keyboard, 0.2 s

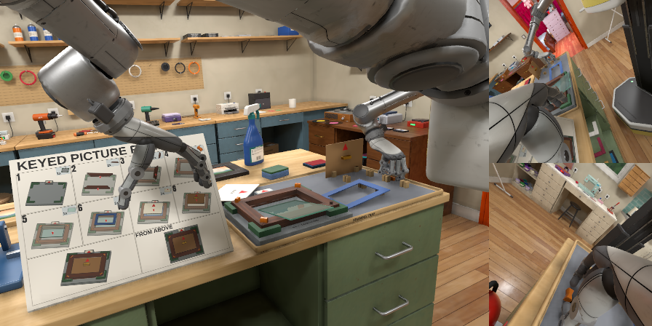R 494 393 1099, 1 100 -2, 43 -3 -90, 16, tips 16 28 123, 17 73 124, 7 47 80, -11 43 71. L -148 198 542, 0 100 0, -79 0 -61, 104, tips 7 24 126, 25 -126 126, 7 -127 126, -11 -127 123. Base. Camera 1266, -2 26 96, 100 7 0

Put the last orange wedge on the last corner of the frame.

R> x7 thumb 1 6 0 index 1 -6 0 L> x1
